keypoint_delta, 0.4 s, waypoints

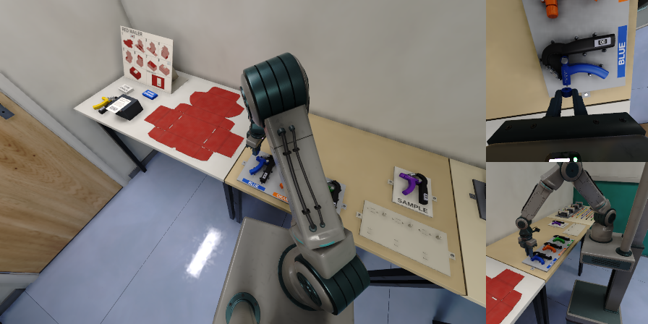R 63 672 503, 2 100 0, -54 1 -84, 20. Base. Camera 1563, 0 84 55, 100 0 0

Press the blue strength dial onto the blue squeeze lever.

R482528513488500485509499518 B500500500
